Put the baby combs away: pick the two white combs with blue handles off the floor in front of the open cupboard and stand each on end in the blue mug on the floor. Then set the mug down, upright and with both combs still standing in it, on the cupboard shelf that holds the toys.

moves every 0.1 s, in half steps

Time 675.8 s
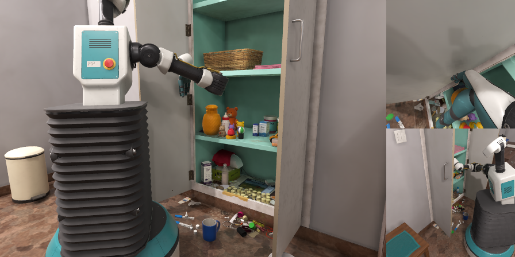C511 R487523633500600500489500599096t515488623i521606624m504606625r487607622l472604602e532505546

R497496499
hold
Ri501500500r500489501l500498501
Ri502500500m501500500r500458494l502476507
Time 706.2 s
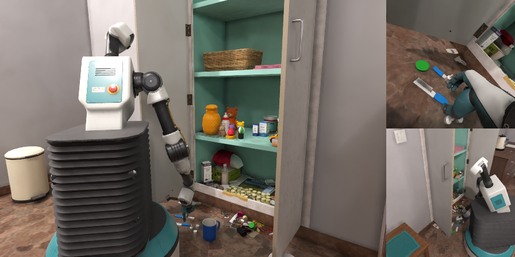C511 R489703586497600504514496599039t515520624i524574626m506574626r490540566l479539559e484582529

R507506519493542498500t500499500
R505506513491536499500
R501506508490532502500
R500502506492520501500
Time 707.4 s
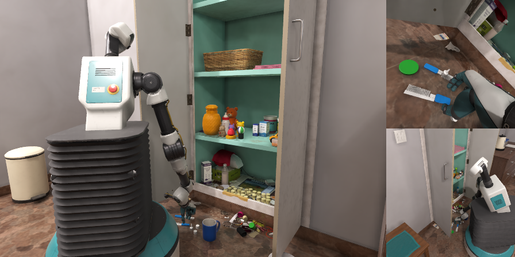C511 R490709588496600495542507590039t515519624i523574625m506574626r490540566l479539559e480584538

R493524494489510500500
R493516494491510499500
R495510493493508498500t500504500i500496500m500496500
R496504489497508499500t501510498m500495498
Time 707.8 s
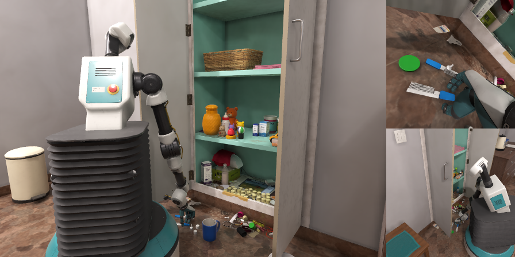C511 R489713587496599489548511587035t515521624i523572625m506572626r490540566l479539559e474584548

R498500484502510499500t500504500m500496500
R499498475506512498500t500506499i500498500m500496499
R496498474507512497500t501513497i499493499m500493498r500500498l500500498
R496498474507512497500t502523493i499488497m500489496r500500497l500500497
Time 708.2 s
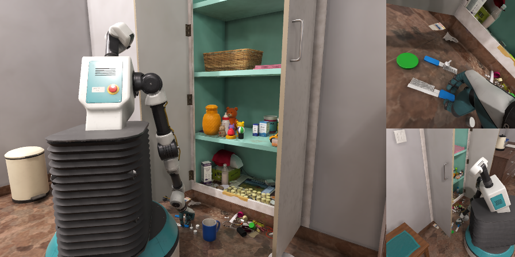C511 R489713582496600493555508583017t516534622i523567625m506565623r490540564l479539558e472585545

R496498478506510498500t501515496i499490498m500492498r500500497l501500497
R496498484503510497500t498486504i501504502m500505503r500500502l500500502
R495498483503508497500t498482504i501506502m500507503r500500502l500500502
Rt498479504i501506501
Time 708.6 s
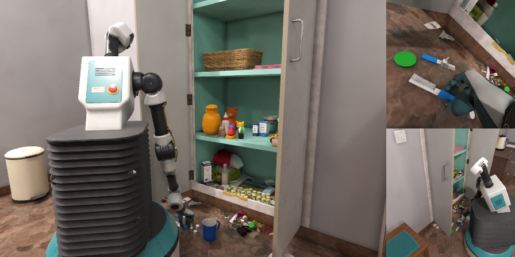C511 R488713580497600497560504580026t515527624i524568626m506569626r490540565l479539559e469586544

Ri500502500m500502500r500501501l500500501
Rt500499500
R499498496t501505499
hold
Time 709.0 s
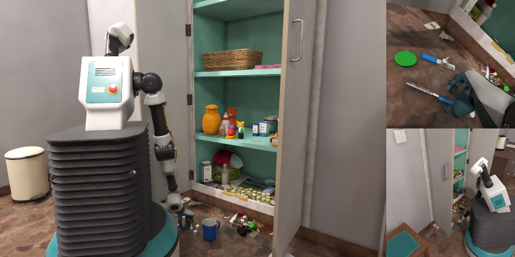C511 R488713580498600497560504580031t515523624i524569625m506570625r491540566l479539559e468586543

Rt500503500m500499500
Ri500499500
hold
hold
